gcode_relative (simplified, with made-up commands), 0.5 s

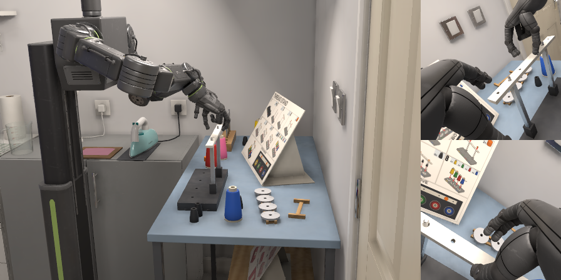R 469 -63 1085, -2 18 -98, 100 -1 -2, 39, tips 13 14 105, 20 65 106, 5 66 105, -8 34 54, -19 34 48. L 411 109 1095, 5 -47 -88, -79 52 -32, 81, tips 13 11 103, 20 -89 104, 5 -90 105, -8 -34 55, -18 -32 50. Base. Camera 671 -1607 1449, -14 96 -25, 99 13 -3

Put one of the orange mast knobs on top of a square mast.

T1 G91 G1 X-0.6 Y0.0 Z43.1 A0.2 B-0.1 C0.1 S40.0
T1 M100 (thumb) -0.1 -1.0 0.0
T1 M100 (little) 0.9 0.0 1.1
